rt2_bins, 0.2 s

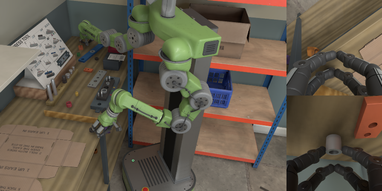R 273 -943 41, -8 -68 -73, 99 -11 0, 24, tips 18 -20 147, 18 20 147, -18 6 146, -18 -7 146. L 398 80 32, 45 -16 -88, 83 44 34, 0, tips 18 10 146, 18 -4 146, -18 -6 146, -18 7 146. Base. Camera 528 1002 985, -29 -73 -62, -94 34 3

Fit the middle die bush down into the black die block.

0 128 128 128 128 128 128 240 128 134 126 128 121 125 128 122 124 128 135 124 128 128 128 128 128 128 255 128 128 128 128 128 128 128 128 128 128 128 128 128 128 128
